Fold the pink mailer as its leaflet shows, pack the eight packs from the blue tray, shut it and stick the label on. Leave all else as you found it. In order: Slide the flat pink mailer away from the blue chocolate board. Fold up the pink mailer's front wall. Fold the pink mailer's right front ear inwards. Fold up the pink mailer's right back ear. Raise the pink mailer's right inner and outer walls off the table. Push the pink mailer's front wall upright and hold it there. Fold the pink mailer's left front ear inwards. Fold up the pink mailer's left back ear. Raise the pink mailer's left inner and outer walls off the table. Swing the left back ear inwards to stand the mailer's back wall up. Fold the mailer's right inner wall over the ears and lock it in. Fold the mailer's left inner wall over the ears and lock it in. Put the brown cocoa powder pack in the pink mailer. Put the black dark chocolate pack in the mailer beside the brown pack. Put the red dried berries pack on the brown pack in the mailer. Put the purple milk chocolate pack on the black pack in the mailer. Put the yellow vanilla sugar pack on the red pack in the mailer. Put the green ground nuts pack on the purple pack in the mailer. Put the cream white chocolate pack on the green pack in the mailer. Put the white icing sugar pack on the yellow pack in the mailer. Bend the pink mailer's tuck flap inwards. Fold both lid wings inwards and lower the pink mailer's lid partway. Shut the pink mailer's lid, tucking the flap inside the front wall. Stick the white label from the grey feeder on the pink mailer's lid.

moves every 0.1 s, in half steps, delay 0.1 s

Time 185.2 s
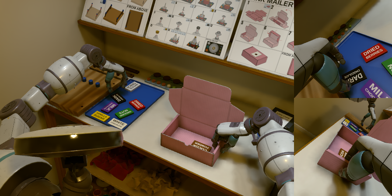C536 R580747504487599508416484553000t521551653i524576654m509556578e603706379 L463738614501600500419501441054t521480653i530405655m506405655e367714520

L502526501499504502500t500502500i500497500m500497500
L503550499499506502500t500503500i500496500
L503558499500504500500
L502546501
L502536501e496510495
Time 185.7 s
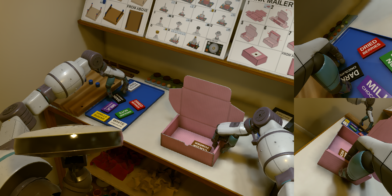C536 R580747504487599508416484553000t521551653i524576654m509556578e603706379 L463747614500600500418500443060t521482653i530401655m505402655e367717519

L502532501e495504497
L500520500
hold
Lm500499500
hold
Lt500497500i500502500m500502500
Lt500495500i500505500m500505500
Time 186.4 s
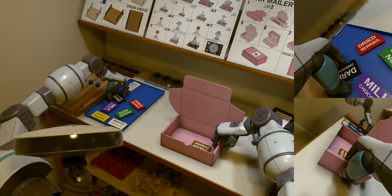C536 R580747504487599508417484553000t521551653i524576654m509556578e603706379 L463752613501600500418501443060t521482653i530401655m505401655e366719518

hold
Lt500495500i500506500m500505500
Lt500495500i500506500m500505500
Li500506500m500505500
Lt500495500i500507500m500505500
